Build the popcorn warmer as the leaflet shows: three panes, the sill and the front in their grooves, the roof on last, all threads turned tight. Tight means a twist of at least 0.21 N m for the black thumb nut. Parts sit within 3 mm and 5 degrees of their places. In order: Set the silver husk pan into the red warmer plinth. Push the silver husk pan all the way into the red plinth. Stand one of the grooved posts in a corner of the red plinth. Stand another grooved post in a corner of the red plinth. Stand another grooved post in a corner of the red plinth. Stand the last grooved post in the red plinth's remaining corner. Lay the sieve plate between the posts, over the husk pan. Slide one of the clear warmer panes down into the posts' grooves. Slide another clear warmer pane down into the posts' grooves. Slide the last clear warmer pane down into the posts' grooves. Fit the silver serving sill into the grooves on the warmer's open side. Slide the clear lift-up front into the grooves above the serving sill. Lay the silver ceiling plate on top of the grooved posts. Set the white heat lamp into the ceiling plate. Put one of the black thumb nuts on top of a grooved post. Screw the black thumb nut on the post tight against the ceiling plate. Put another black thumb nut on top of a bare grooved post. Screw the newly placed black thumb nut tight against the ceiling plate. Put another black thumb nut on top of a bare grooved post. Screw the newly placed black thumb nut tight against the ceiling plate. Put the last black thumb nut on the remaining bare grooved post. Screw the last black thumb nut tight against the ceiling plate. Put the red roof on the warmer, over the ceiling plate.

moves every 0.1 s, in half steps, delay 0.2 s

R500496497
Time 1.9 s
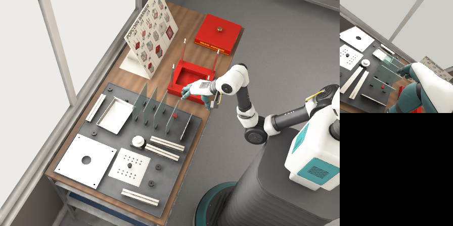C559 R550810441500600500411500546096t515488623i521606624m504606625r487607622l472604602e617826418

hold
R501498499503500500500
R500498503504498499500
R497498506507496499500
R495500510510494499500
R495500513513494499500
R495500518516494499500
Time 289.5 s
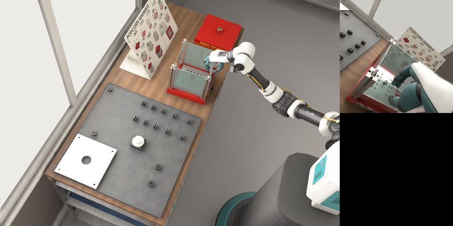C559 R580847514491599506409490540021t515528625i523564625m507565625r490540562l478539556e662839460

Rr500500502
Rl500500502
Rr500500501l500500502
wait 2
R500486497
R500472497
R502454496
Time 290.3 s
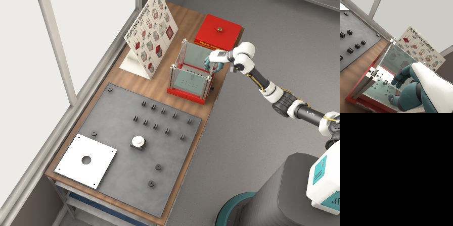C559 R580846514491599506409490540021t515529625i523564625m506564625r490540566l479539559e661839460

R502436496
R503422497
R501420499
R500432497
R502452496
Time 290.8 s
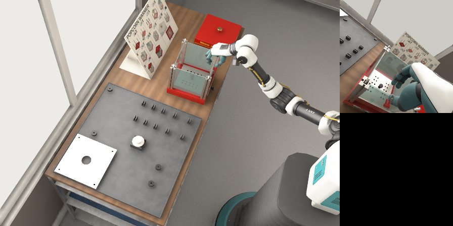C559 R580831515491599506409489540021t515529625i523564625m506564625r490540566l479539559e656832462

R502472496
hold
hold
hold
hold
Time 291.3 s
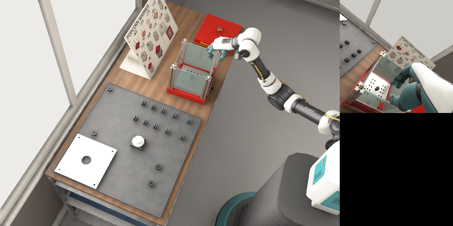C559 R580824514491599506409490540021t515529625i523564625m506564625r490540566l479539559e653828463

hold
Rt500496501i500506502m500497498
Rt500484502i498520503m499485486
Rt500470501i497533501m499479468
Rt501466498i495532497m499486460
Rt501474496i495522495m501494465
Ri495510497m501500481
Rm501499492
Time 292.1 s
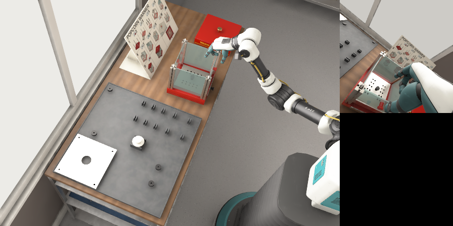C559 R580824514491599506409490540059t515497625i519598626m505544588r490540566l479539559e653828463

Rm500500497
hold
hold
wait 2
B501499502
B505498510
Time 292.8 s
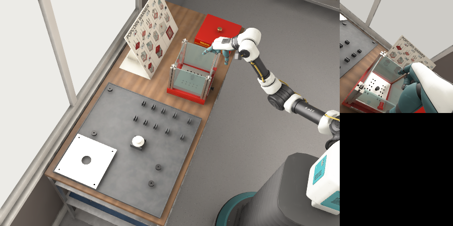C559 R580824514491599506409490540072t515488623i516606624m506544574r490540566l479539559e653828463

B510495521
B516492532
R496500501 B522490543
B527488553
B531486561
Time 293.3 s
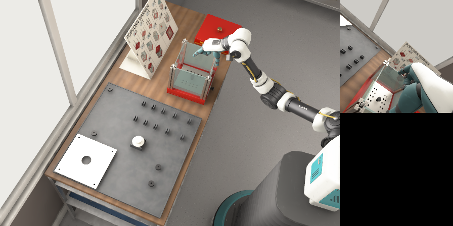C559 R561824509490599505405489531072t515488623i516606624m506544574r490540566l479539559e638828465

B535485568
B537484572
B539483576
B540483577
B540484577
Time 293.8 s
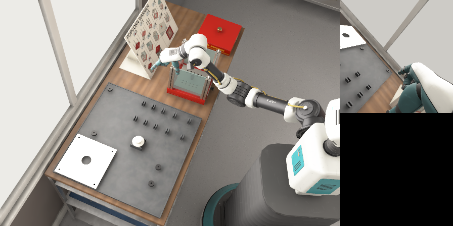C559 R509824487490599502401490505072t515488623i516606624m506544574r490540566l479539559e596828464

B539484575
B536485571
B532486564
B528487557
B524489548
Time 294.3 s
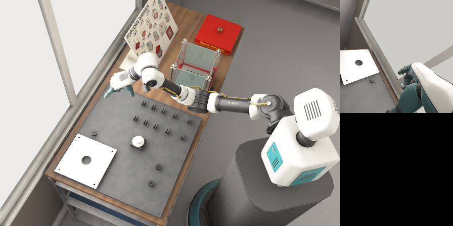C559 R462825449490599499403490478072t515488623i516606624m506544574r490540566l479539559e553828451

B519491537
B513494526
B507497514
hold
hold
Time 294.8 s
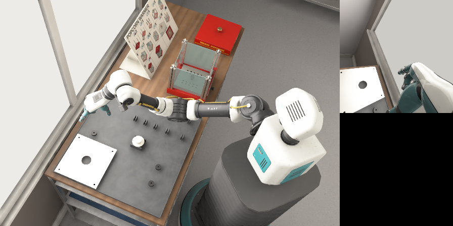C559 R445825428490599498406490466072t515488623i516606624m506544574r490540566l479539559e535828441

hold
hold
hold
hold
hold
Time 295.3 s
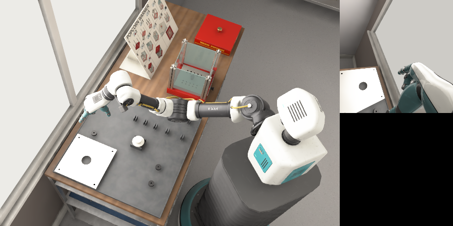C559 R445824428490599498406490466072t515488623i516606624m506544574r490540566l479539559e534828441

hold
hold
hold
hold
hold
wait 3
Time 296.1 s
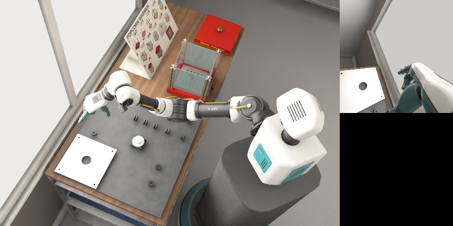C559 R445824428490599498406490466072t515488623i516606624m506544574r490540566l479539559e534828441

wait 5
R503506494500504500500
R503520486500510500500
R504544475500518497500
R504562466499526496500
R501582458499534496500
R501596452500540494500
R503602448500542494500
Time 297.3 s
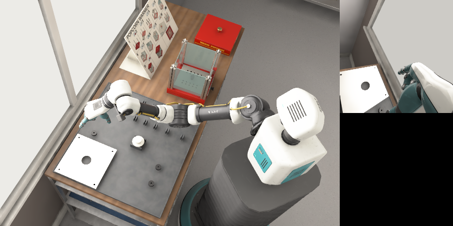C559 R445835423492600499402491481072t515488623i516606624m506544574r490540566l479539559e538837433

R503604448500542494500
R503602451500542494500
R503598451499540496500
R504590455500536497500
R504574463500530497500
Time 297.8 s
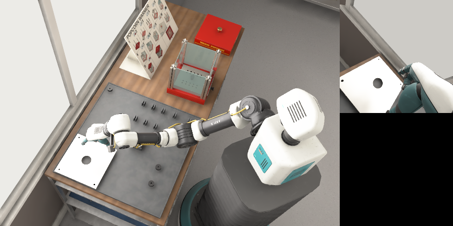C559 R445863410497600500402497519072t515488623i516606624m506544574r490540566l479539559e545846414

R502550473500522497500
R502532482501514499500
R503512492500506500500
R503502497500502500500
hold
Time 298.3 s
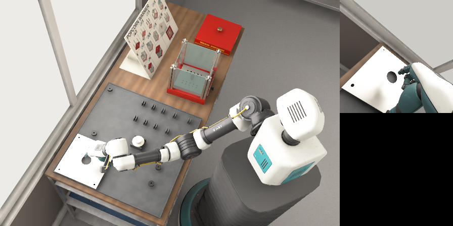C559 R446879403500600500408500539072t515488623i516606624m506544574r490540566l479539559e547846407

hold
hold
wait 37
R503502500
R503510500
R503524500
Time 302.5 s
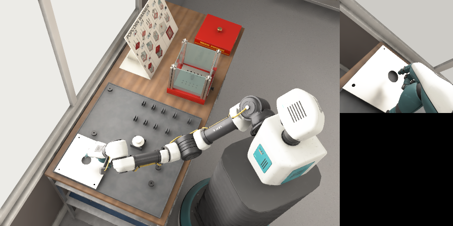C559 R446879403500600500408500539072t515488623i516606624m506544574r490540566l479539559e546846406

R503534500
R504540499
R504536499
R503528500
R501516499
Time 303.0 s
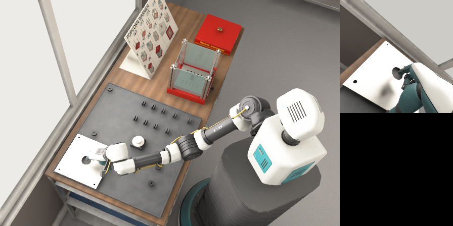C559 R446889403500600500408500539072t515488623i516606624m506544574r490540566l479539559e548848407

R501506499
hold
hold
Rt500510502i500490502
Ri500488503
Rt500519503i500483503m500500498r500500498l500500499
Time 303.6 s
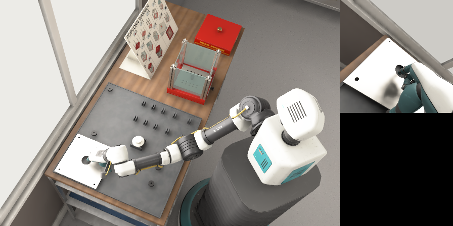C559 R446891403500600500408500539071t515488623i516605624m506544574r490540566l479539559e548848407

Rt499506500i499496500m501500500r500501500l501500500
Rt499500500i500502500m500500501
Rt500513501i500489501m500500499r500500499l500500499
Rt501527501i501474501m500500497r500500497l500500497
Rt502535499i502467499
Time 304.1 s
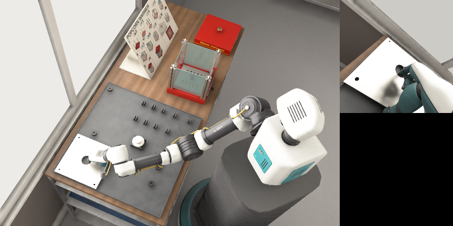C559 R446892403500600500408500539056t515498625i515595626m506544574r490541566l479539559e548848407

Rt501534498m500500497r500500497l501500497
Ri502468498m500500497r500500497
R503494500m500500497l501501498
R503486500m500500497r500500497l500500498
R503476500
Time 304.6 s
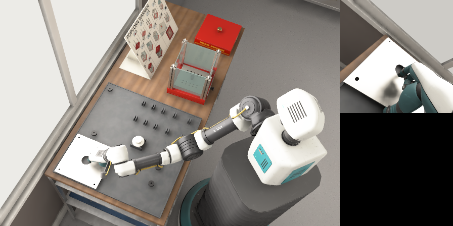C559 R446891403500600500408500539052t515501625i515592627m506544569r490540561l479539555e548848407

R501460499m500500497r500501497l500500498
R501446499
R501448499m500500497l500501498
R503468500t502527493i502478493m500501498r499501498
Rt499482500i498519500m500500506r499499506l500499505
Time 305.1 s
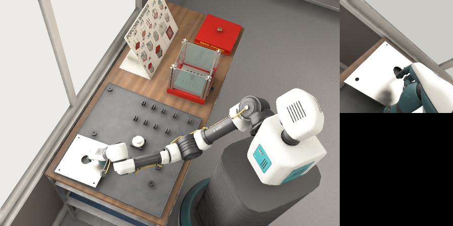C559 R446883403500600500408500539016t515524625i517567626m506544565r491541558l479540552e547847407

Rt499471502i498529502
Rr500499506
Rm500500505l500500502
Rm500500504r500500502l500500502
Rr500500502
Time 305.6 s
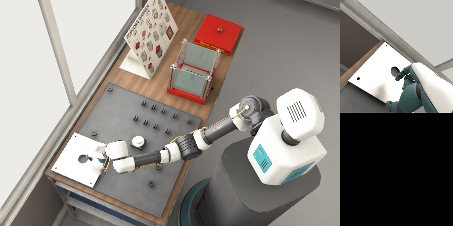C559 R446881403500600500408500539043t515508625i515587626m506544570r490540563l479539557e547847407

Rr500500502
Rt500499500i500502500m500500502
Rt500495500i502507500m499502516
Rt500489500i506512500m498518538
Rt500485499i506513499m499549547l501500501
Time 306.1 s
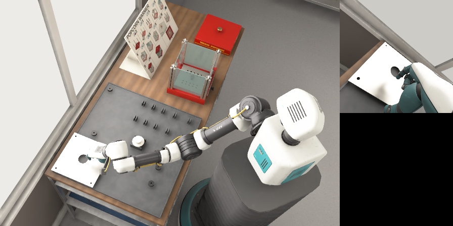C559 R446881403500600500408500539048t515504625i516591626m506543578r490540566l478539559e547847407

Rt500488498i506509498m501558533
Ri504505499m502540513
Ri502503499m502521501
hold
Rt500499500m500505500
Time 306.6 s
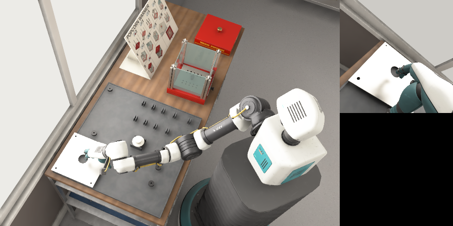C559 R446881403500600500408500539096t515489623i524605624m506601626r490540566l479539560e547847407

hold
hold
R496500501
R490504504
R486510505
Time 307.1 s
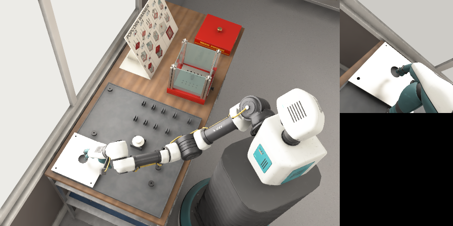C559 R445882403500600500408500539096t515488623i524606624m506606626r490540566l479539560e547846407

R484516507
R489518505
R494520503
R500522500
R501520499
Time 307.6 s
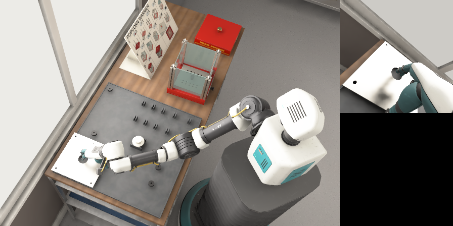C559 R442887405500600500408500539096t515488623i524606624m506606626r490540566l479539560e544844407

R503516497
R503510497
R503504500
hold
hold
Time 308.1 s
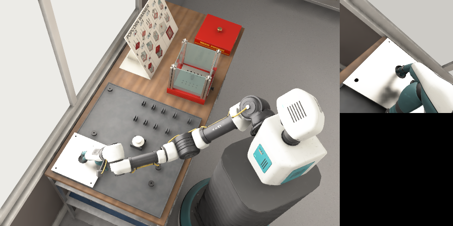C559 R441891404500600500408500539096t515488623i524606624m506606626r490540566l479539560e544844407

Rt500505501i500492501m500495499
Rt500512501i500485501m500489499
Rt500512501m500488500
Rt500506500i500495500m500494500
Rt499500500m500494500
Rt500511501i500495500m500496500r500500499l500500499
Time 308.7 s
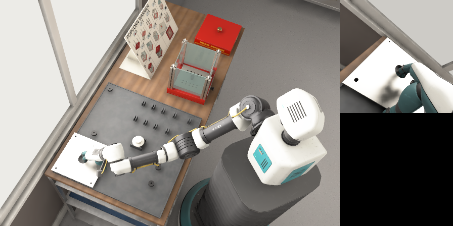C559 R441892405500600500408500539082t515497624i524592625m506595625r490540566l479539560e544844407

Rt500522501i499489500m500491500r500500497l500500497
Rt501530500i499485501m500488500
Ri499486501r500500497l501500497
Rt502528499i499484500m500487499r500500497l501501497
R503496497t502528499i499483500m500486499
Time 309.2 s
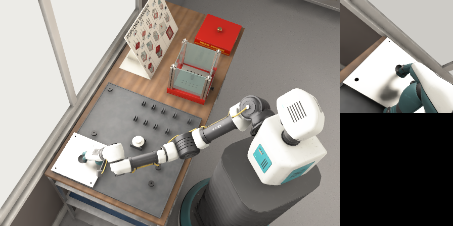C559 R441892405500600500408500539077t515500625i524592626m506592625r490540563l479539557e544844407

Rr500500497l500500498
Rr500501497l500500498
hold
R503494497
R503492497r500501498l500501498
R503488497
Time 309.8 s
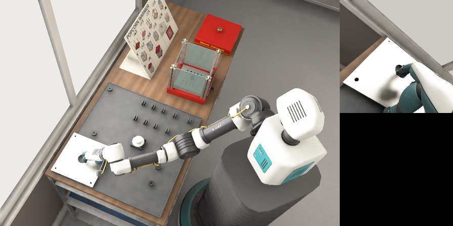C559 R441892405500600500408500539077t515500624i524592625m506592625r490541558l479540553e544844407

R503484500
R501476501t502529499r499501499l500501499
R501468501
R501464499
R503462500
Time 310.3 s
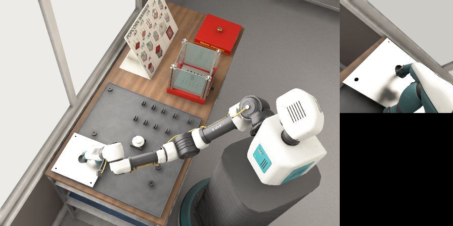C559 R442889404501600500408501539077t515500624i524591625m507592626r490542556l478541551e544844407

R503466500
R501472499
R501482499
R501488499501500504500
hold
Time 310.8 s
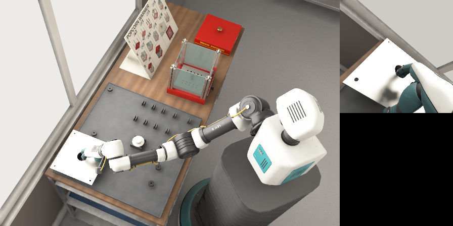C559 R441883404501600500408501539077t515500624i524591625m507592626r490542556l478542551e543843407

R504494499
hold
hold
R504480504500498503500
R507464510500494503500
R512436522498492504500
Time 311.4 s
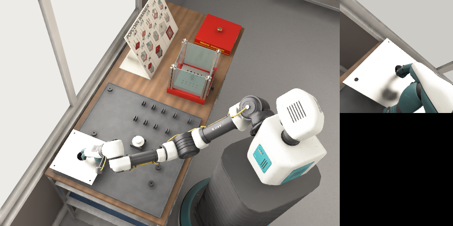C559 R442882405500600500408500539077t515500624i524591625m507592626r490542556l478542551e544844407

R516416532496488504500
R519392540496484504500
R520380544494482503500
R521374546493482504500
R523372547494482505500
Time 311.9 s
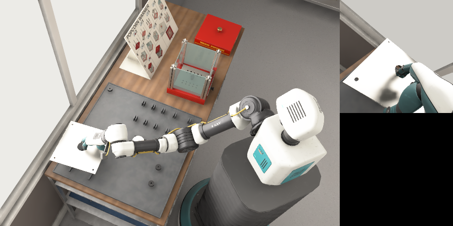C559 R445861413498600496404499528077t515500624i524591625m507592626r490542556l478542551e543844417

R523370547494480505500
R521374546494480503500
R520384542494484503500
R516402534496486504500
R513426526496490504500
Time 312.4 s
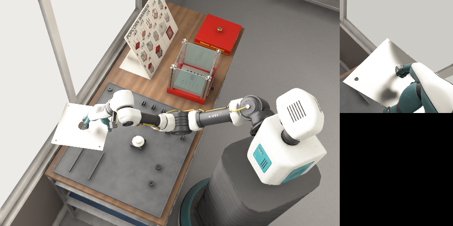C559 R450831425497599490401498512077t515500624i524591625m507591626r490542556l478542551e536835433

R509450516497494503500
R505472506
hold
hold
hold
